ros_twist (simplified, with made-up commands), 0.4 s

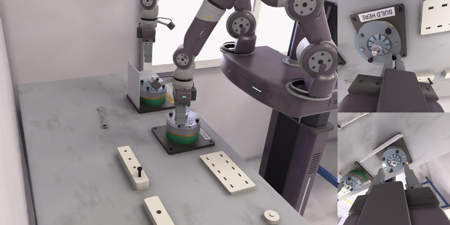R 348 -379 1053, 0 0 -100, -33 -94 0, 56. L 364 -36 951, 0 0 -100, 35 94 0, 12. Base. Camera 844 872 1527, -38 -79 -47, -91 41 6

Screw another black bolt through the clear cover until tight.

right_twist: {linear: {x: 0.000, y: 0.000, z: 0.000}, angular: {x: 0.00, y: 0.00, z: 0.00}}
right_gripper: {position: 0.056}
left_twist: {linear: {x: 0.000, y: 0.000, z: 0.000}, angular: {x: -0.01, y: 0.01, z: -0.02}}
left_gripper: {position: 0.027}
cmd_vel: {linear: {x: 0.000, y: 0.000}, angular: {z: 0.000}}
